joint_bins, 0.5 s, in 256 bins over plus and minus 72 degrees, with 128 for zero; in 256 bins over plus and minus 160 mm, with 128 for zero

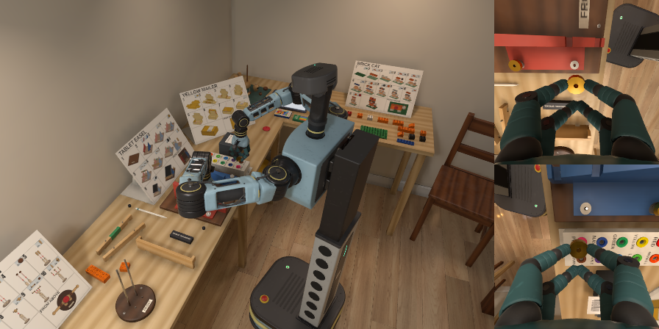R joints 91 35 -108 96 89 -73 46, 479 -130 112, 0 -1 -100, 97 26 0, 19, tips 19 -15 130, 19 21 130, -19 6 130, -19 -3 130. L joints 101 61 -115 121 87 -75 74, 398 231 141, 0 -1 -100, -97 -26 1, 19, tips 19 17 130, 19 -19 130, -19 -3 131, -19 6 131. Torso joints 718. Base. Camera -346 1003 1212, 44 -63 -64, -82 -58 1

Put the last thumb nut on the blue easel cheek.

128 127 128 128 128 128 129 10 128 128 128 128 128 128 128 128 128 128 128 128 128 129 128 128 128 128 127 10 128 128 128 128 128 128 128 128 128 128 128 128 128 128 127 128
